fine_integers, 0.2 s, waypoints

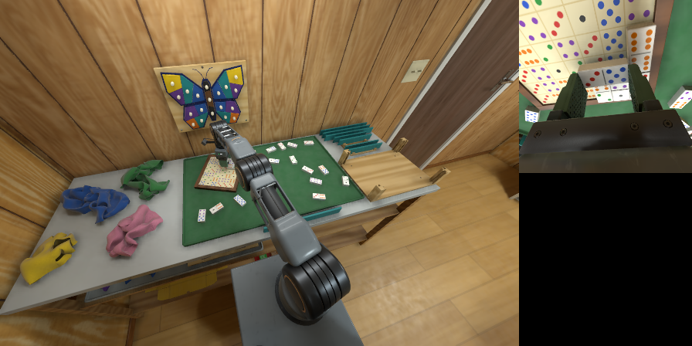R 689 130 63, 0 0 -100, 92 -39 0, 56. Base. Camera 15 144 689, 64 -19 -75, -28 -96 0
68876,13042,6267,-26196,-17314,-28,5573,0,0,0

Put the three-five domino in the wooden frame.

68922,12829,5356,-26179,-17299,-1,4588,4,0,-1
